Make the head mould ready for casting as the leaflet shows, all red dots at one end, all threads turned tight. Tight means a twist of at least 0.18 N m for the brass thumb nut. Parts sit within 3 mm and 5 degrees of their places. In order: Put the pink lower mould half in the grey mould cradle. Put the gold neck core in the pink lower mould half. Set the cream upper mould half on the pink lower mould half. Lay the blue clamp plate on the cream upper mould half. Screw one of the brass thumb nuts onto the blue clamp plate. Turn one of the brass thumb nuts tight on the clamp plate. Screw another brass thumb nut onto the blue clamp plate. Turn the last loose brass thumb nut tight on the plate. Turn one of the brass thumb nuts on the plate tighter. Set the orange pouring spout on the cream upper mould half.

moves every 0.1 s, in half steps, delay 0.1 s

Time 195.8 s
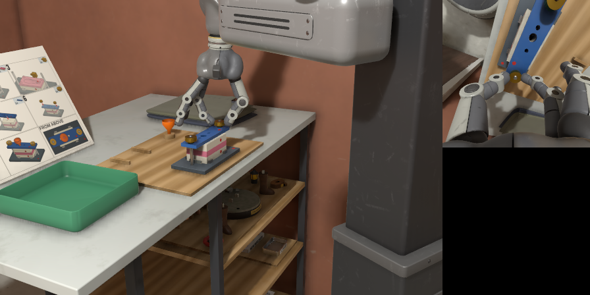C519 R494593568495600501402495517020t500476675i530595676m500519677r470595676e528437532

R500498500500500500500
R500500500500506500500
R500500500500536500500
R500498500500562500500
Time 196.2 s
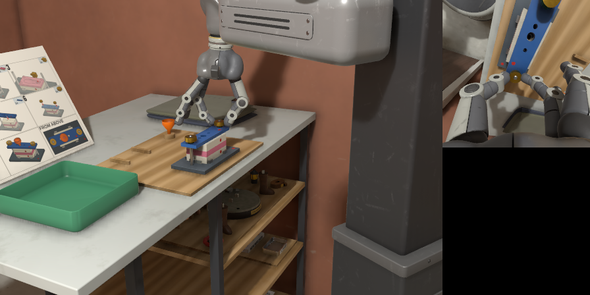C519 R494593568495600502403494522020t500476675i530595676m500519677r470595676e527436531

R498500500500546500500
R496500494500518500500
hold
R496500494
